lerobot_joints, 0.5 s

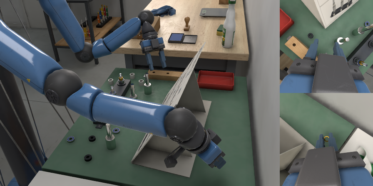R joints 10 51 39 28 -69 -57, 787 -242 85, 42 37 -83, 66 -75 0, 17. L joints 22 12 108 36 -109 -64, 526 261 106, 31 -48 -82, -84 -54 0, 50. Torso joints 644. Base. Camera 744 -810 669, -23 81 -54, 97 24 -7
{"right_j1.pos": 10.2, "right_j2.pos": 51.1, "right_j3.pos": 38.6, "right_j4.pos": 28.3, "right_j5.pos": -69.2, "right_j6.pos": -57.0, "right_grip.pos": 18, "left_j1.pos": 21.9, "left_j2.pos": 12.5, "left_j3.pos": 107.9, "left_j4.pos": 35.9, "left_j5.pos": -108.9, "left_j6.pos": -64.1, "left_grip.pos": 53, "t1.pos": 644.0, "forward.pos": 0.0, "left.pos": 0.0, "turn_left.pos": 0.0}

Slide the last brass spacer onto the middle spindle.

{"right_j1.pos": 10.2, "right_j2.pos": 51.2, "right_j3.pos": 37.4, "right_j4.pos": 28.5, "right_j5.pos": -68.3, "right_j6.pos": -57.6, "right_grip.pos": 0, "left_j1.pos": 21.9, "left_j2.pos": 12.1, "left_j3.pos": 107.3, "left_j4.pos": 35.8, "left_j5.pos": -108.2, "left_j6.pos": -64.7, "left_grip.pos": 53, "t1.pos": 694.4, "forward.pos": 0.0, "left.pos": 0.0, "turn_left.pos": 0.0}
